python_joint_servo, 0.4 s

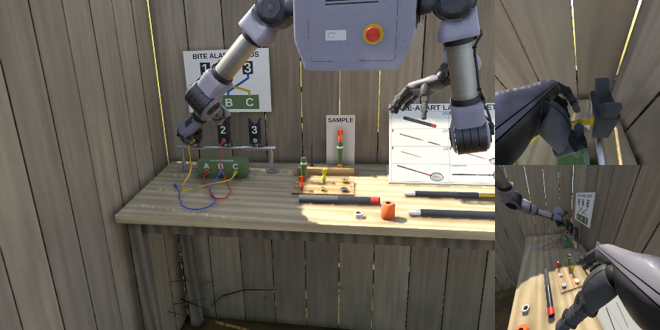R joints -4 11 137 69 -109 -9, 298 -123 304, -41 32 -85, 52 85 7, 96, tips 15 -12 123, 26 105 124, 5 106 125, -16 106 122, -40 102 103. L joints -10 44 76 2 -60 135, 373 711 147, 49 13 -86, 41 -91 9, 10, tips 15 -29 108, 22 -64 109, 5 -44 74, -11 -40 66, -27 -37 60. Torso joints 675. Base. Camera -1261 -185 696, 87 35 -34, 35 -93 -6
right.servo_j([-0.064, 0.198, 2.383, 1.199, -1.904, -0.159])
right.gripper.move(0.096)
right.move_thumb(0.015, -0.012, 0.123)
right.move_index(0.026, 0.105, 0.124)
right.move_middle(0.005, 0.106, 0.125)
right.move_ring(-0.016, 0.106, 0.122)
right.move_little(-0.040, 0.102, 0.103)
left.servo_j([-0.174, 0.777, 1.320, 0.038, -1.044, 2.356])
left.gripper.move(0.010)
left.move_thumb(0.015, -0.029, 0.108)
left.move_index(0.022, -0.064, 0.109)
left.move_middle(0.005, -0.044, 0.074)
left.move_ring(-0.011, -0.040, 0.066)
left.move_little(-0.027, -0.037, 0.060)
torso.move(0.675)
base.move(0.000, 0.000, 0.000)

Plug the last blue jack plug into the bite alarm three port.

right.servo_j([-0.064, 0.197, 2.383, 1.199, -1.905, -0.159])
left.servo_j([-0.295, 0.846, 1.377, 0.071, -0.917, 2.378])
left.gripper.move(0.009)
left.move_thumb(0.015, -0.030, 0.108)
left.move_index(0.023, -0.064, 0.109)
